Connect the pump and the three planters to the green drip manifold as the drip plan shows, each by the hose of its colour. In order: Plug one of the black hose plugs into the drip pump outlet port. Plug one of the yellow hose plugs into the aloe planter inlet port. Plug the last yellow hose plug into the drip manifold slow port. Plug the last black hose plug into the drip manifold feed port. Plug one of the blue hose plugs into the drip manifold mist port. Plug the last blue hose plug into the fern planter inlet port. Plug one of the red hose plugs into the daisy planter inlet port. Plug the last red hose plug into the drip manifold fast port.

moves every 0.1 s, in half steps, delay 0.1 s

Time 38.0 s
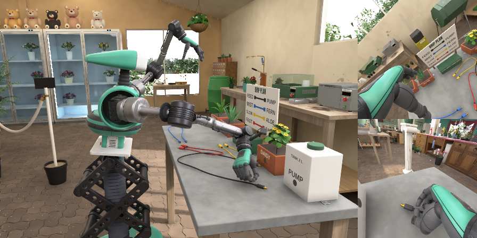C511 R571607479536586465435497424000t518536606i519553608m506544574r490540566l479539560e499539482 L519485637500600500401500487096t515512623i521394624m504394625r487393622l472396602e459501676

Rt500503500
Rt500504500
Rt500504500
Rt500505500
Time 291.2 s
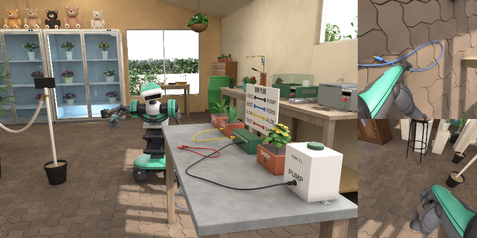C511 R344639825518589458402518497013t517527607i517567608m506543575r490540566l479539560e302615902 L478788845432543440442419508096t515537607i521370607m504370608r487369604l469375583e501677922

L501538563521520489500e471504514
L505538567523518488500e471504514
L509538572525516487500e473502514
L511536576525514487500e477502512
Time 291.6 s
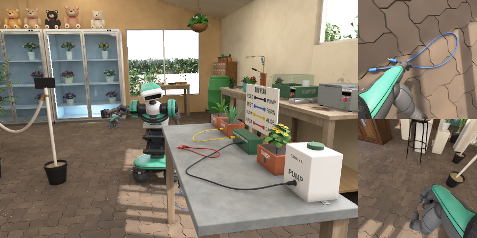C511 R344639825518589458402518497013t517527607i517567608m506543575r490540566l479539560e302615902 L479796860429557458436423503096t515537607i521370607m504370608r487369604l469375583e495677925

L512532573524512490500e478502509
L510526570522510491500e480500509
L509522561520508491500e482500508
L509518553518506492500e485500506
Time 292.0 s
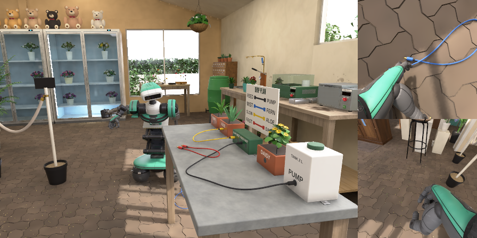C511 R344639825518589458402518497013t517527607i517567608m506543575r490540566l479539560e302615902 L482803877432568474430428495096t515537607i521370607m504370608r487369604l469375583e492677927

L507514543515506494500e489502505
L506508530511504495500
L503504516
hold
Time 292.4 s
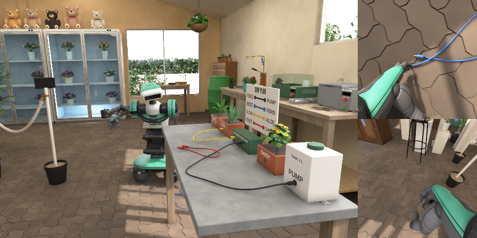C511 R344639825518589458402518497013t517527607i517567608m506543575r490540566l479539560e302615902 L483805882433572480428431492096t515537607i521370607m504370608r487369604l469375583e490678928

L500500500
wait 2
L505498496500492500500
L508498494497482499500e505498502
L510500493496478500500e510498502
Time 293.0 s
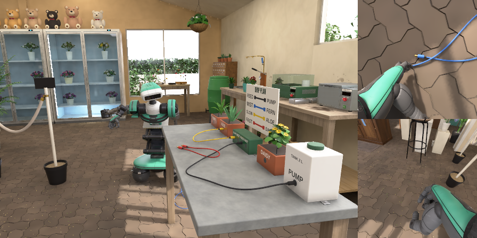C511 R344639825518589458402518497013t517527607i517567608m506543575r490540566l479539560e302615902 L484805882434572478429431490096t515537607i521370607m504370608r487369604l469375583e490677928

L511500495496478500500e512498502
L510500493496478500500e507500501
L508500494496478500500e505500502
L506500498
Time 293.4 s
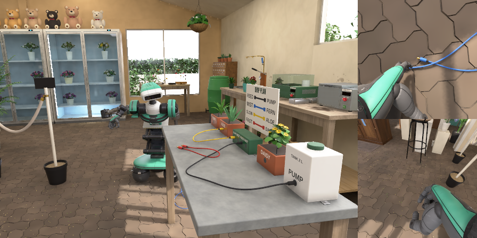C511 R344639825518589458402518497013t517527607i517567608m506543575r490540566l479539560e302615902 L486805880439571465431430481096t515537607i521370607m504370608r487369604l469375583e492677929

hold
hold
hold
B502500500
B508501500
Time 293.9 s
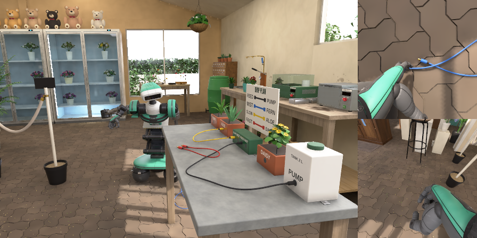C511 R344639825518589458402518497013t517527607i517567608m506543575r490540566l479539560e302615902 L486805879440570462432430479096t515537607i521370607m504370608r487369604l469375583e492677929

B516502500
B524503500
B530504500
B534505500
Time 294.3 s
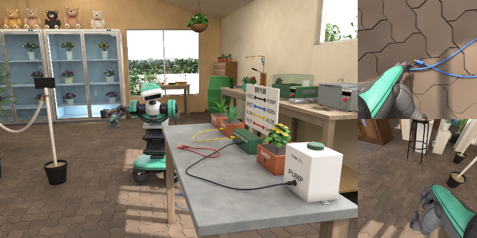C511 R345639818518589458402518497013t517527607i517567608m506543575r490540566l479539560e303615893 L487805872440570462432430479096t515537607i521370607m504370608r487369604l469375583e493677920

B537506500
B538505500
B537505500
B532504500
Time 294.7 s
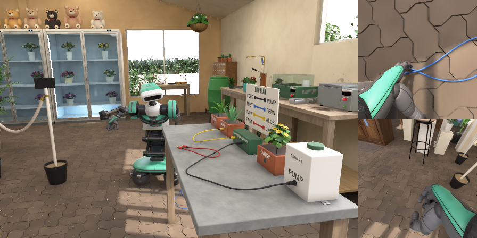C511 R346639802517589458402518497013t517527607i517567608m506543575r490540566l479539560e304615877 L488805857440570462432430478096t515537607i521370607m504370608r487369604l469375583e494677904

B527504500
B519503500
B511502500
hold
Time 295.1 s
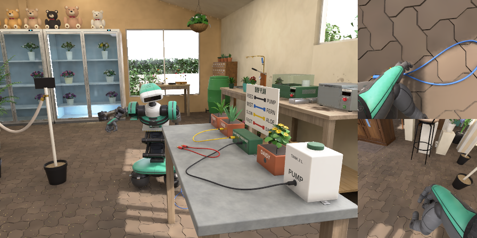C511 R347639792517589459402518497013t517527607i517567608m506543575r490540566l479539560e305615869 L489805847440571463432430478096t515537607i521370607m504370608r487369604l469375583e495677896

hold
hold
hold
L500512500
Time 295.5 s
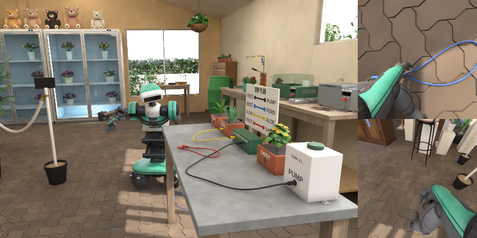C511 R347639792518589458402518497013t517527607i517567608m506543575r490540566l479539560e305615869 L489805846440571462432430478096t515537607i521370607m504370608r487369604l469375583e495677896

L500522500
L500524500498500501500
L500518500
L502514499
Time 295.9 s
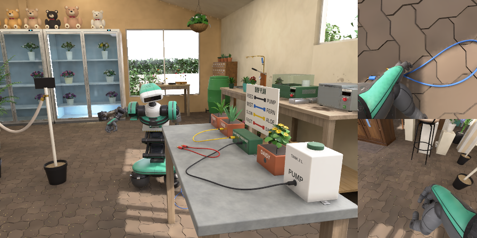C511 R347639792518589458402518497013t517527607i517567608m506543575r490540566l479539560e305615869 L489809846440570462432430479096t515537607i521370607m504370608r487369604l469375583e496679887

L502510499
L503506501
L503504501
hold
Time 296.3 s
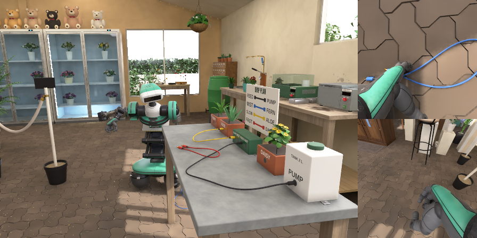C511 R347639792518589458402518497013t517527607i517567608m506543575r490540566l479539560e305615869 L489811846440570462432430479096t515537607i521370607m504370608r487370604l469375583e496679883

hold
Lm500498499
L497500499r501498499
Lm500496499r501497499
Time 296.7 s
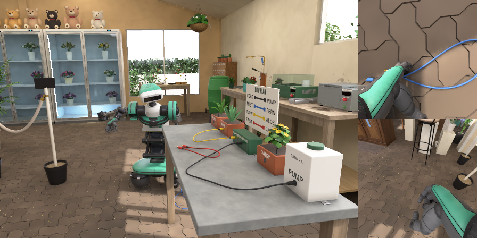C511 R347639792518589458402518497013t517527607i517567608m506543575r490540566l479539560e305615869 L490811846440571462431431478096t515537607i521370607m504373609r487372605l469375583e495679881

L496498500499500503500
Lm499493498r501494498
Lm499491497
L492490497m498489496r500491496
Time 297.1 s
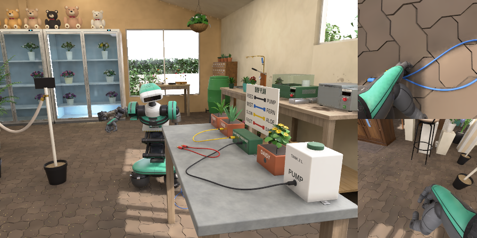C511 R347639792518589458402518497013t517527607i517567608m506543575r490540566l479539560e305615869 L490812847442573464430433476096t515537607i521370607m505376611r488375607l469375583e494679877

L492482497m498487494r499489495
L492474497m497486494r499488494e533494582
L494474501m497487493r499489493e533492566
Lm499494496r500498498e522492536
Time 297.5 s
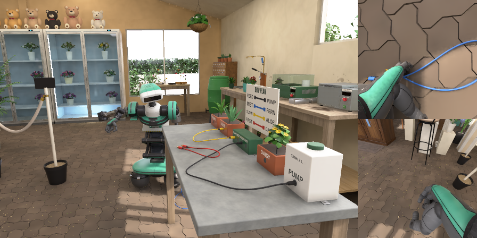C511 R347639792518589459402518497013t517527607i517567608m506543575r490540566l479539560e305616869 L490810846442573464430432476096t515537607i521370607m503365606r488365603l469375583e497679886

Lm501504502r500504502
Lm501507504r500505503
Lm501506503
hold
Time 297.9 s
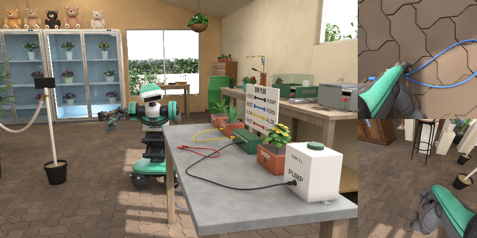C511 R347639792518589458402518497013t517527607i517567608m506543575r490540566l479539560e305615869 L489809846440570462432430478096t515537607i521370607m503369608r487368604l469375583e498678888

Lr500501501
hold
L498502501
L498506501
L500508500
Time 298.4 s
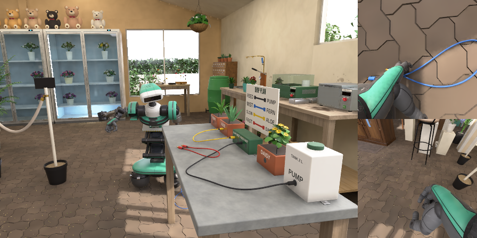C511 R347639792518589458402518497013t517527607i517567608m506543575r490540566l479539560e305615869 L489809846440570462432430479096t515537607i521370607m504369608r488369605l469375583e498678887

L503508501
hold
hold
hold
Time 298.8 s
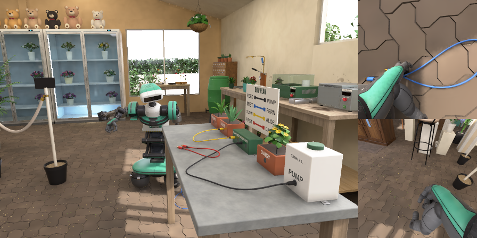C511 R347639792518589458402518497013t517527607i517567608m506543575r490540566l479539560e305615869 L489810846440570462432430479096t515537607i521370607m504369608r488369605l469375583e498679884

L500502500
hold
hold
hold
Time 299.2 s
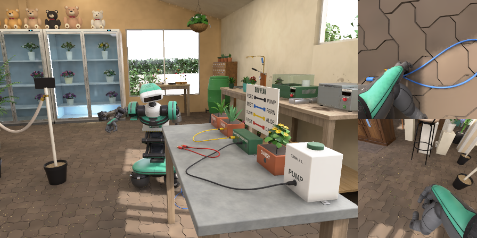C511 R347639792518589458402518497013t517527607i517567608m506543575r490540566l479539560e305615869 L489810846440570462432430479096t515537607i521370607m504369608r488369605l469375583e497679883

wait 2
B502496500
B506486500
B511476500
B511474500
B507483500
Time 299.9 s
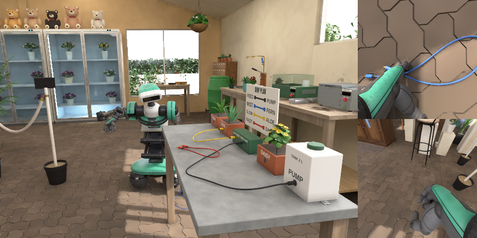C511 R338639789518589458402518497013t517527607i517567608m506543575r490540566l479539560e297615866 L481810843440570462432430478096t515537607i521370607m504369608r488369604l469375583e489679879

hold
hold
hold
hold
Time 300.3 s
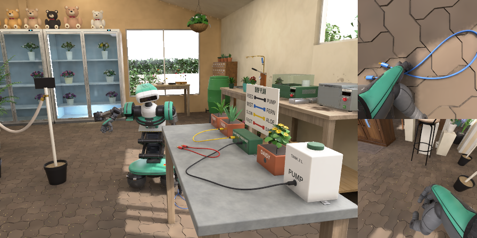C511 R338638788517589458402518497013t517527607i517567608m506543575r490540566l479539560e296615865 L480810843439570462432430478096t515537607i521370607m504369608r488369605l469375583e488679879

hold
hold
hold
hold
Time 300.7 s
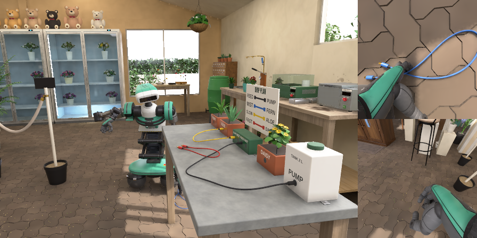C511 R338639788518589458402518497013t517527607i517567608m506543575r490540566l479539560e295615865 L480810843440570462432430478096t515537607i521370607m504369608r488369605l469375583e488679879

hold
Lt509494504i500499499
Lt538471510i502495497m500496501r499498499
Lt561438502i504491494m500490501r498497500l498501501
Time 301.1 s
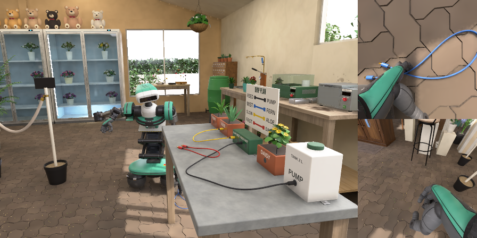C511 R338639788518589458402518497013t517527607i517567608m506543575r490540566l479539560e295615865 L480810843440570462432430478096t530528612i522368606m504369608r487369604l469375583e488679879

Lt556410481i504489492m500479494r497491496l495501501
Lt517401463i503494495m501474489r496490495l492501501
Lt482423465i502496496m502474489r496488492l493501501
R505500496 L496500500497502503500t473457480m502470485
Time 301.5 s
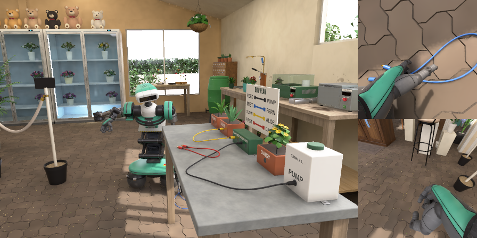C511 R337638789518589458402518497013t517527607i517567608m506543575r490540566l479539560e295615866 L483811842446575461431435469031t578414581i526358598m503378618r488370609l461376584e485678873

Lt481484494m502467483r495483486
Lt488495501m504464478r495487489
L506510621495540509500t493497500r502498498
L517514660m502499499r500501501
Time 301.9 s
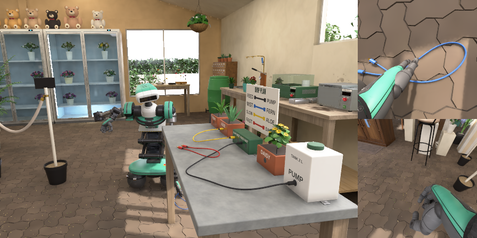C511 R338639788518589458402518497013t517527607i517567608m506543575r490540566l479539560e296615865 L483812833450578461429438466032t556397575i527357597m510343597r482354596l460377585e481677860

R502496504 L496494480496500502500m498502503 B500500500
Lm494501501r501501501
Lm495501501
hold
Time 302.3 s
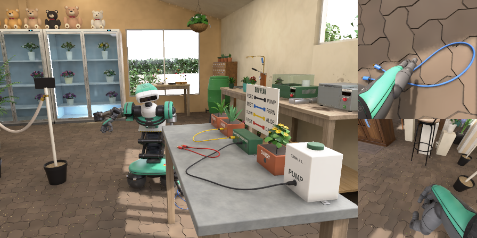C511 R338639788518589458402518497013t517527607i517567608m506543575r490540566l479539560e296615865 L483811829451578461429438467030t555396574i527357597m506345600r483355598l460377585e480676856

L495498498495500504500m497502502
R500500500 Lm497503503
hold
Lm497503504
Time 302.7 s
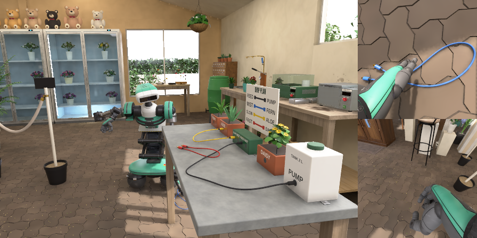C511 R338638788518589458402518497013t517527607i517567608m506543575r490540566l479539560e296615865 L483811830450577460429438468030t555396574i527357597m505345599r483355598l460377585e480676857

hold
Lm497504505
hold
L513498486496498502500m497505505e518508536
L526488474496498500500m497505505e551510578
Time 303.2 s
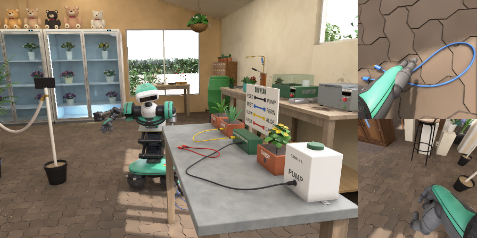C511 R338638788518589458402518497013t517527607i517567608m506543575r490540566l479539560e296615865 L484811829451577460429438468030t555396574i527357597m501345600r483355598l460377585e481677858

L500476489496500502500m501505505e581506607
L464470513m503500500e590494583
L468468512m502498498e583480521
L489470500498500505500m502497497e579472471
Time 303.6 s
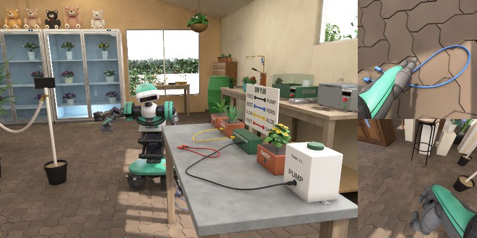C511 R338638788518589458402518497013t517527607i517567608m506543575r490540566l479539560e296615865 L482805828451577459429437468028t555396574i527357597m503349604r483355598l460377585e497676872

L502480506502500504500e559476464
L509492507e530486478
L504496498e507496491
Le500498496
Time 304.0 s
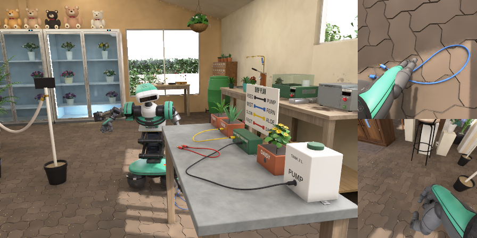C511 R338639788518589458402518497013t517527607i517567608m506543575r490540566l479539560e296615865 L482803830450577460430437467029t555396574i527357597m504347602r483355598l460377585e505673868

hold
hold
hold
L498500496
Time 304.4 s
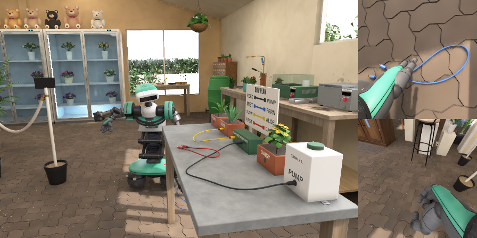C511 R338639788518589458402518497013t517527607i517567608m506543575r490540566l479539560e296615865 L482803830449576460430437468029t555396574i527357597m504347602r483355598l460377585e505673867

hold
hold
hold
L500498500
hold
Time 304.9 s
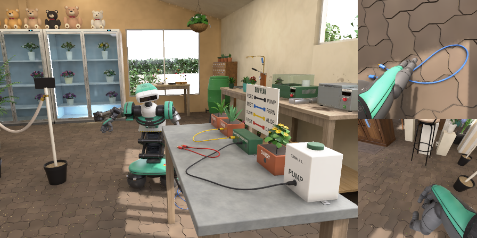C511 R338638788518589458402518497013t517527607i517567608m506543575r490540566l479539560e296615865 L482803829449576460430437468029t555396574i527357597m504347602r483355598l460377585e505673867

L495500498
L487500495499502503500
L481498491499504503500e493504503
L476498489500506504500e490506511
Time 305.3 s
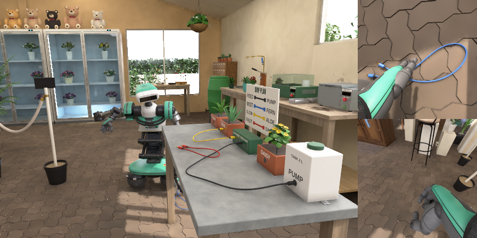C511 R338639788518589458402518497013t517527607i517567608m506543575r490540566l479539560e296615865 L480803828448576460430436469029t555396574i527357597m504347602r483355598l460377585e504673867

L468496487501506506500e484510513
L467496484501506508500e480510515
L468496486501508508500e477510518
L469496489499510509500e476510519
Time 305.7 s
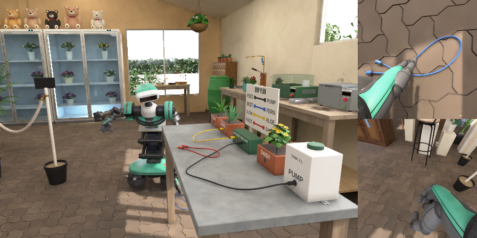C511 R338639788518589458402518497013t517527607i517567608m506543575r490540566l479539560e296615865 L473802825442573464432432472029t555396574i527357597m504347602r483355598l460377585e500675870

L475494491500510511500e475508524
L482494494500508511500e473508524
L487496501498508512500e472508527
L495498509498508512500e473508529
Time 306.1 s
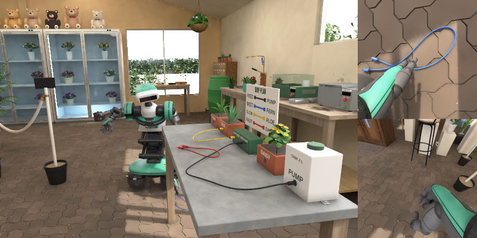C511 R338638788518589458402518497013t517527607i517567608m506543575r490540566l479539560e296615865 L469801824434568468436426477029t555396574i527357597m504347602r483355598l460377585e495677875

L502500519498508510500e474506531
L508500525495508509500e475504533
L515500530493506509500e475502533
L520502537494506507500e477502532
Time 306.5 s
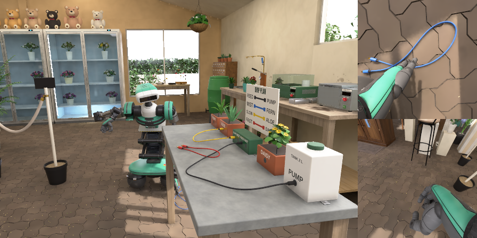C511 R338638788518589458402518497013t517527607i517567608m506543575r490540566l479539560e296615865 L470800829428563469440422481029t555396574i527357597m504347602r483355598l460377585e490678882

L523502543493504505500e478502531
L523502544493504503500e482500529
L523502544494504502500e483500527
L522502541496502502500e485500522
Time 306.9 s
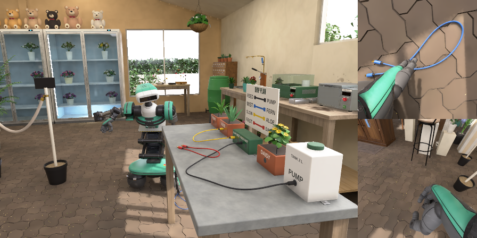C511 R338639788518589458402518497013t517527607i517567608m506543575r490540566l479539560e296615865 L475801837426559469442420486029t555396574i527357597m504347602r483355598l460377585e486678888

L518502536496500500500e488498518
L512500528496500500500e490498513
L509500520e493498509
L505500511
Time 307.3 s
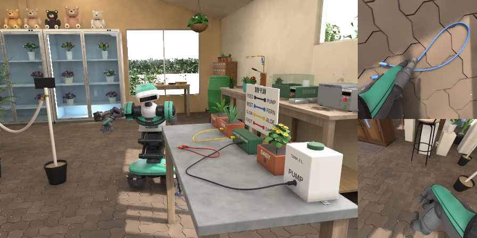C511 R338639788518589458402518497013t517527607i517567608m506543575r490540566l479539560e296615865 L479801844425558468442419488029t555396574i527357597m504347602r483355598l460377585e484677891

L502500504
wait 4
L500500500
L501500502
hold
hold
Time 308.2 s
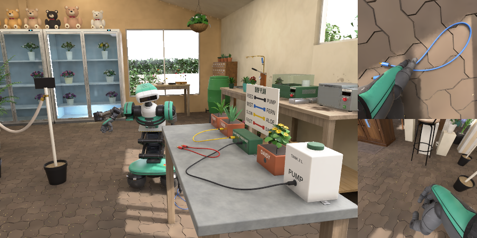C511 R338639788518589458402518497013t517527607i517567608m506543575r490540566l479539560e296615865 L479801844426558468442419488029t555396574i527357597m504347602r483355598l460377585e484677891

hold
L488504497495502498500
L478510494492502497500e499502492
L481512495e501502487
L496512500e503502481
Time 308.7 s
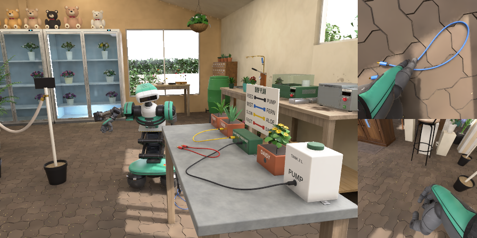C511 R338639788518589458402518497013t517527607i517567608m506543575r490540566l479539560e296615865 L476803844426558466441420492029t555396574i527357597m504347602r483355598l460377585e484678890

L500508500e501502482
L500504500
L495502498499500498500
L487502495
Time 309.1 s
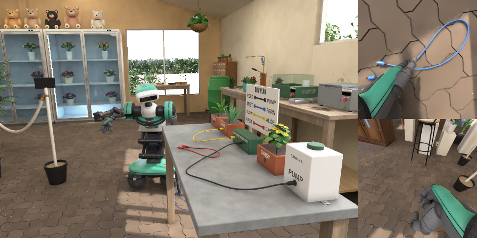C511 R338638788518589458402518497013t517527607i517567608m506543575r490540566l479539560e296615865 L476804844426558466441420492029t555396574i527357597m504347602r483355598l460377585e484678887

L484500494
L485500496
L490500498
hold
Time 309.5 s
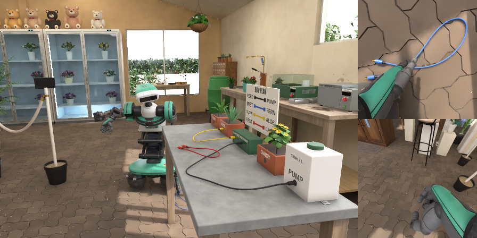C511 R338639788518589458402518497013t517527607i517567608m506543575r490540566l479539560e296615865 L473805842426559466440420492029t555396574i527357597m504347602r483355598l460377585e482678887

hold
hold
L500498500
hold
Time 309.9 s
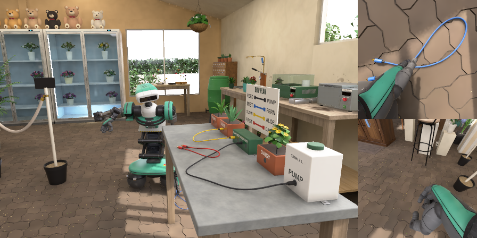C511 R338639788518589458402518497013t517527607i517567608m506543575r490540566l479539560e296615865 L472804842427559466440420492029t555396574i527357597m504347602r483355598l460377585e482678887

hold
hold
hold
L500500500
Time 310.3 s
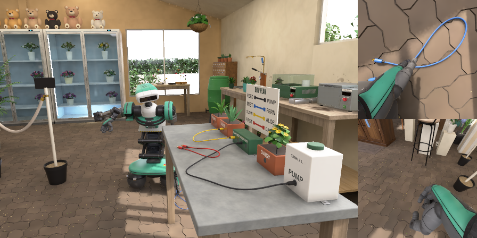C511 R338639788518589458402518497013t517527607i517567608m506543575r490540566l479539560e296615865 L472804842426559466440420492029t555396574i527357597m504347602r483355598l460377585e482678887

L499500498
L497500497
L495500498
L496500500
